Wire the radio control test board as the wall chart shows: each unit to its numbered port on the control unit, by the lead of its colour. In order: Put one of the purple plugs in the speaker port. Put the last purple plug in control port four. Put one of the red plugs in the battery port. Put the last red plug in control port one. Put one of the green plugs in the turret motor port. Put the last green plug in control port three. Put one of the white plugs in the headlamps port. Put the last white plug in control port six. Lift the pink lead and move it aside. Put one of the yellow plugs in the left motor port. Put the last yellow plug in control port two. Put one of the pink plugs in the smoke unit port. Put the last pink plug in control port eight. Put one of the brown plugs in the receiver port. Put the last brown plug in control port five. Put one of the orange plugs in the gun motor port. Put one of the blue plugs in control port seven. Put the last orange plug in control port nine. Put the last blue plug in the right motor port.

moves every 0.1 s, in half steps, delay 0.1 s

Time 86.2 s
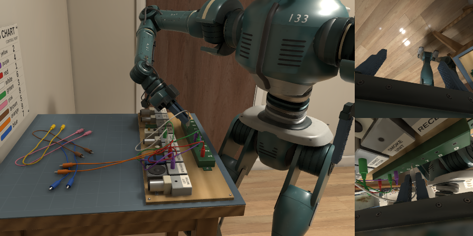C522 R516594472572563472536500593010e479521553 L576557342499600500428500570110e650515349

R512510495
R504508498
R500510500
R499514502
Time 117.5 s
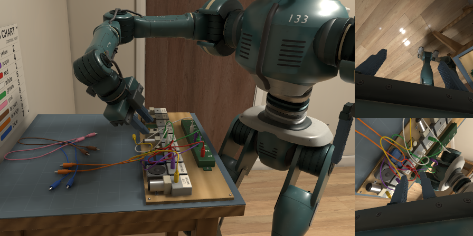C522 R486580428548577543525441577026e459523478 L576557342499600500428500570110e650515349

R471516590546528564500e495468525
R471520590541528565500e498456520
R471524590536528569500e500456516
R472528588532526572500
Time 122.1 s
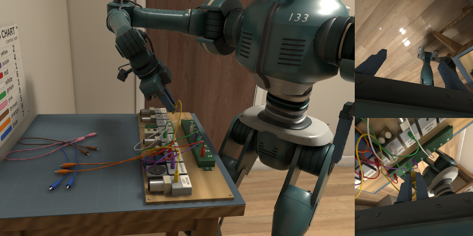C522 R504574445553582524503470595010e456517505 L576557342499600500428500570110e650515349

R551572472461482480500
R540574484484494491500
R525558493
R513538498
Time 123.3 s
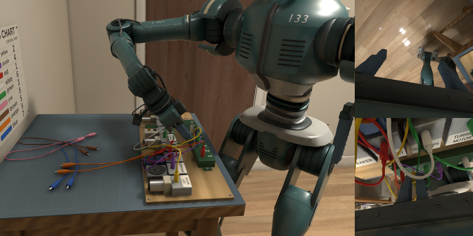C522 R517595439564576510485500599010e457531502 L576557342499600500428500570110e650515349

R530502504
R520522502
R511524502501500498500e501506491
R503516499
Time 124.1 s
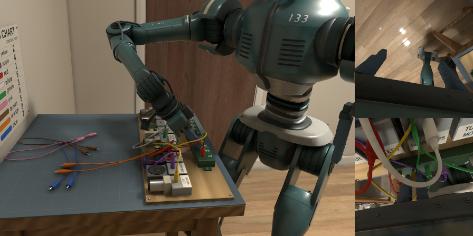C522 R523598440565576509485500599010e457533500 L576557342499600500428500570110e650515349

hold
hold
R500504500
R500500500
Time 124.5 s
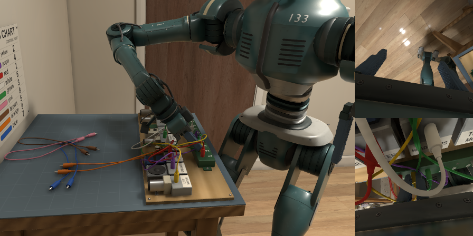C522 R523600440565575510485500599010e457534500 L576557342499600500428500570110e650515349

R500498500
hold
hold
R498498499500500500510
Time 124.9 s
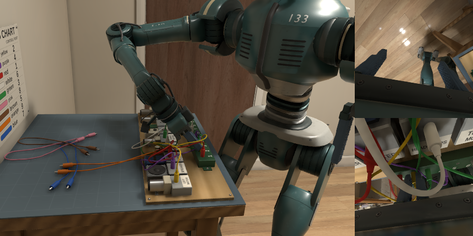C522 R523600440564576509485500599010e457533500 L576557342499600500428500570110e650515349

R498498499500500500508
hold
hold
R497498501
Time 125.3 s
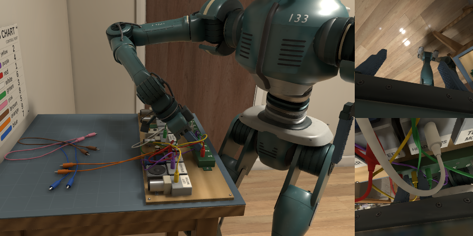C522 R523600440564576509485500599018e457533500 L576557342499600500428500570110e650515349

R491490499
R481478496
R472464496
R461448500504504500500
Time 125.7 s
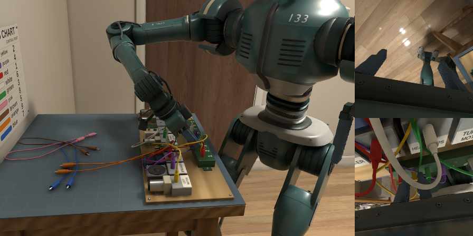C522 R520597439564576509485500599018e457532501 L576557342499600500428500570110e650515349

R448428509512510503500
R433426519527524506508
R423446529545542510500e501456531
R414466533557554512500
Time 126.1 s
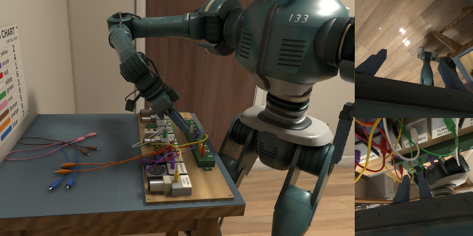C522 R510584441563577511494491599019e457525507 L576557342499600500428500570110e650515349

R414482536561556514500
R414492536562558517500
R413500538561558522500
R414504536560558523500
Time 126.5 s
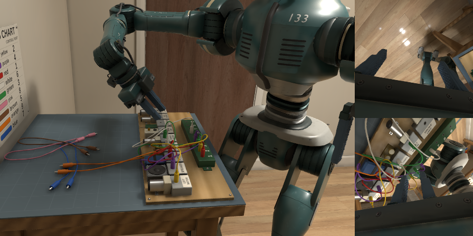C522 R491579448561577518535453581026e457519512 L576557342499600500428500570110e650515349

R414508536559558525500e500480496
R413514538558558527500e500482493
R413516538557558529500
R416522537556558530500
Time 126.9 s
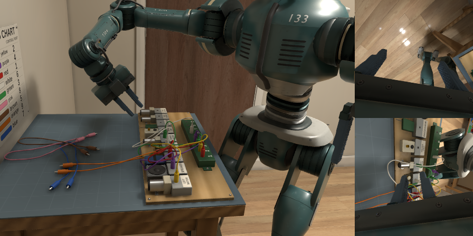C522 R473580456557578527571437532026e458516513 L576557342499600500428500570110e650515349

R417524535555558532500
R420528535554558534500
R420532535553558536500
R422538536552556535500
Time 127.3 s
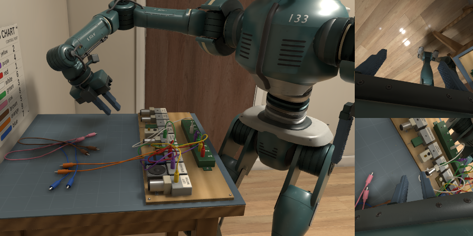C522 R455585464552578535585454474026e457516509 L576557342499600500428500570110e650515349

R425544533551554536500
R438546527541544533500
R454544520526530522500
R472536512514516512500
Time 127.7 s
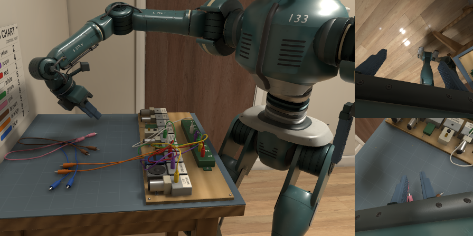C522 R440593471548576543573491433026e456519501 L576557342499600500428500570110e650515349

R487526506
R496516502501500503500
hold
hold
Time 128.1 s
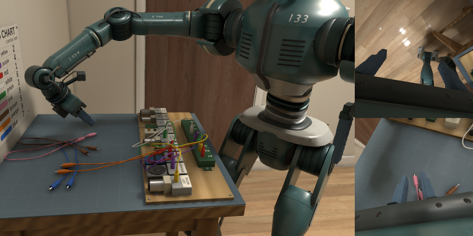C522 R436599472547576544568500427026e456522498 L576557342499600500428500570110e650515349

hold
R498516499500500500496
R497532501
R497542501
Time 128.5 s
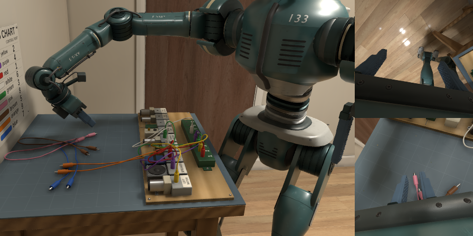C522 R436600472547577544569500427022e456523497 L576557342499600500428500570110e650515349

R498544499
R500534500
R500520500
R500508500
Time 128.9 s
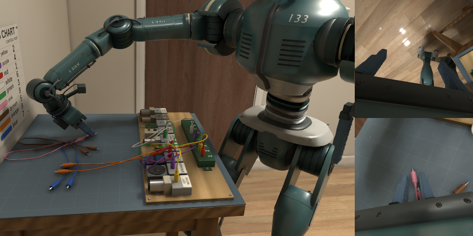C522 R436609472547576544569500427022e457528494 L576557342499600500428500570110e650515349

R498502499500500500478
R500500500e500494496
hold
R500500500
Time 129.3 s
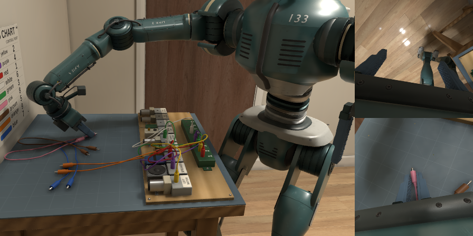C522 R436610472547576544569500427011e457529493 L576557342499600500428500570110e650515349

R500498500
R500490500
R502478501
R509454501497498498500
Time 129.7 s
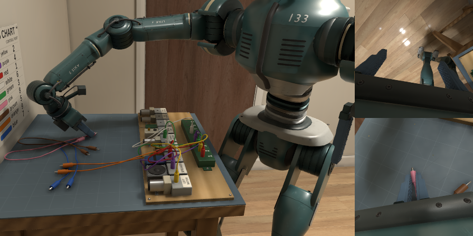C522 R436609472547576544569500427010e457528493 L576557342499600500428500570110e650515349

R519432499489490491500
R531422502472474477500
R545426503456458465500
R549440503443448458500
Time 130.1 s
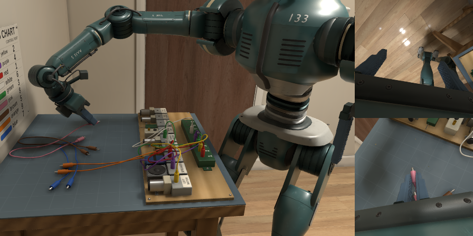C522 R440596472549577541575488434010e456520502 L576557342499600500428500570110e650515349

R549452503439446458500
R551464504437446461500
R552470502435446465500
R552478502431446467500e515500550
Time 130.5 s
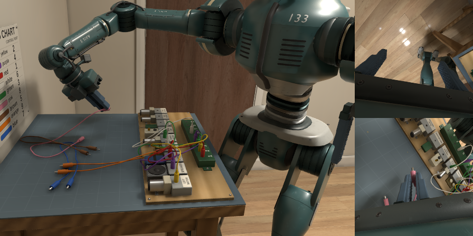C522 R450586473558576528582445481010e458518517 L576557342499600500428500570110e650515349

R550484501430446469500
R552488502427448474500
R554492503428448477500
R554498503426450480500
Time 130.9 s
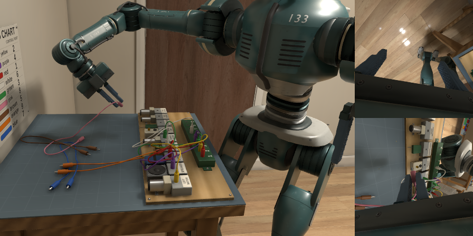C522 R461582473566573514563435543010e462519528 L576557342499600500428500570110e650515349

R555504502422450483500
R558512504422452487500
R560522505424454491500
R561536506437464493500
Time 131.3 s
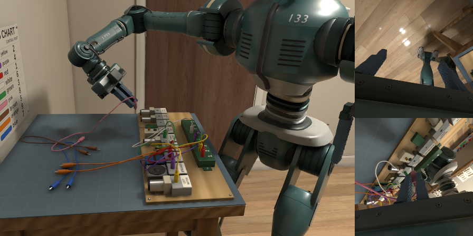C522 R473582474573568500531467589010e467521538 L576557342499600500428500570110e650515349

R558546504454476496500
R542544503476488498500
R524534502493494500500
R513522501
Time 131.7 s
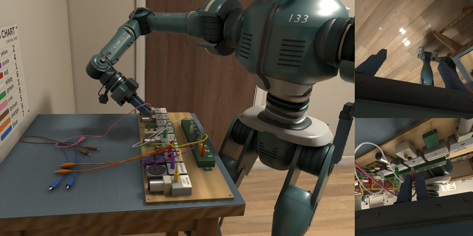C522 R485591475576564491512500599010e470523543 L576557342499600500428500570110e650515349

R506514501
R502506501
hold
hold
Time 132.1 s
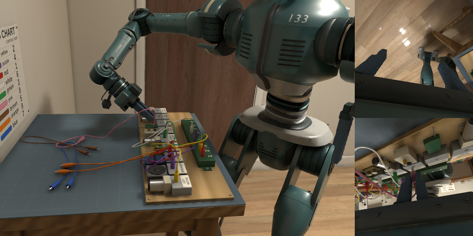C522 R487594475576564492511500599010e470523542 L576557342499600500428500570110e650515349

R500500500
hold
R504500500
R513502498
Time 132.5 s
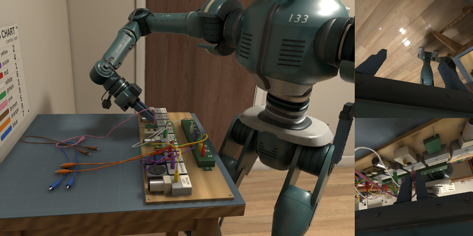C522 R487594475576564492511500599010e470523542 L576557342499600500428500570110e650515349

R523502497
R527504497498500499500
R529506498
R524510498
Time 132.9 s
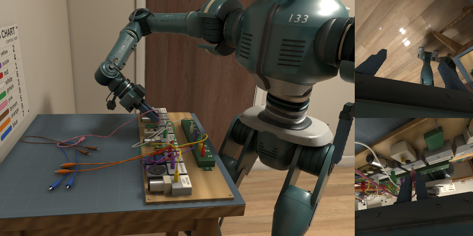C522 R491595475576564491511501599010e470524543 L576557342499600500428500570110e650515349

R515510497
R508510498
R503510499
R500514500
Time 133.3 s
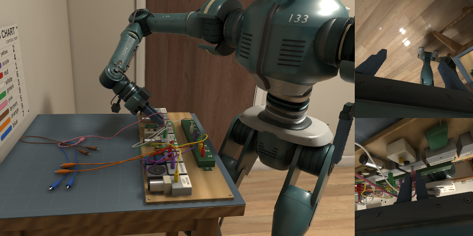C522 R494597475576564491511501599010e470524543 L576557342499600500428500570110e650515349

R498518499
R498522499
R498522499
hold
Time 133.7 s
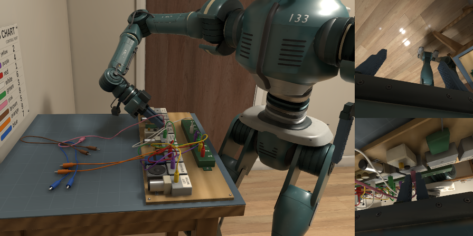C522 R495600475577563492510500599010e469525542 L576557342499600500428500570110e650515349

R498510499
R498504499
R498500499
hold
hold
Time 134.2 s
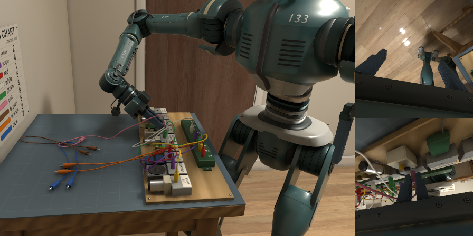C522 R494600475577563492511500599010e469525542 L576557342499600500428500570110e650516349

R498500499500502500500
R498500499500502500510
R498500499500500500507
R500500500
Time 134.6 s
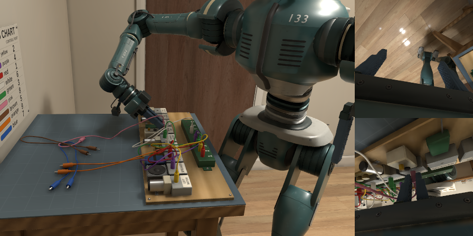C522 R494600475577564491511500599011e470525542 L576557342499600500428500570110e650515349

hold
R500500500
R495494501
R486488501
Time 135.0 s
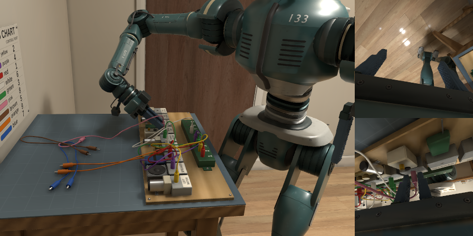C522 R494600475577564491511500599017e469525542 L576557342499600500428500570110e650515349

R473478503
R463466504
R457446503506502501500
R452426500517506503509
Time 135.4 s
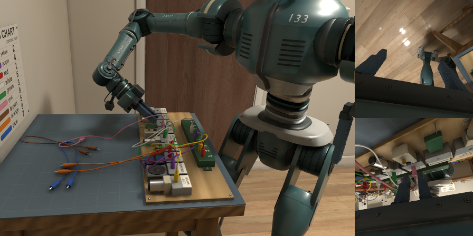C522 R488594475577564491511500599017e470524543 L576557342499600500428500570110e650515349

R441430494539514509500e484484479
R434450490562522513500e469484454
R430472485572528519500e461484436
R430486485574530524500e463484428 Le502500501
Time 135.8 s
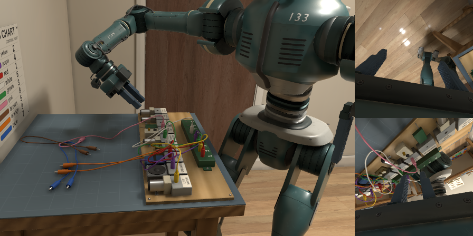C522 R475581474571570505524469592026e467521539 L576557342499600500428500570110e650515349

R430496485573532530500e466484423
R433502484571534534500e471486423
R433508484568536539500e477484424
R433514484565536544500e480484419
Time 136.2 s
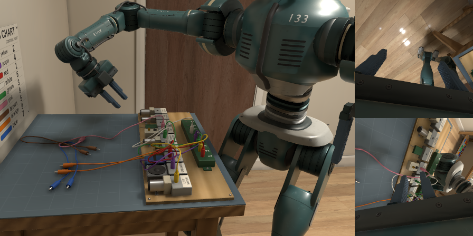C522 R460580470558576528554438557026e460518523 L576557342499600500428500570110e650515349

R433520484560536548500
R436524484556534551500
R437530485554534554500
R437534485551534560500
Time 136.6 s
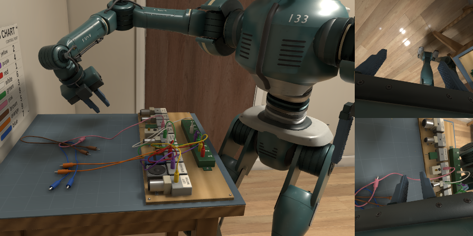C522 R446584467540577549584448512026e457516506 L576557342499600500428500570110e650515349

R441542487546534561500
R445546487539530560500
R457548491529522547500
R472546493517512531500
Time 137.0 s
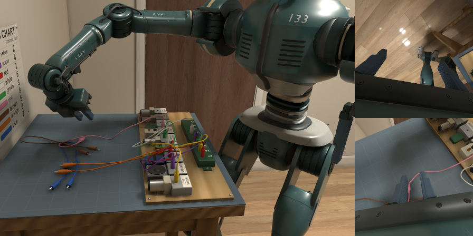C522 R434592464522572566597489480026e457519488 L576557342499600500428500570110e650515349

R485536498507506516500
R494522499
R497512501
hold
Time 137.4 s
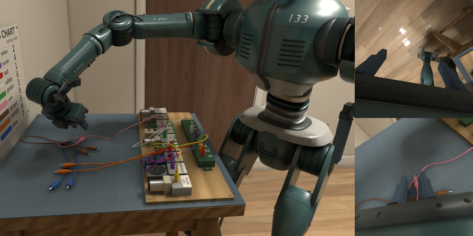C522 R431599463517571569597500475026e458524482 L576557342499600500428500570110e650515349

hold
hold
R496504486500500500491
R493512475
R492528470
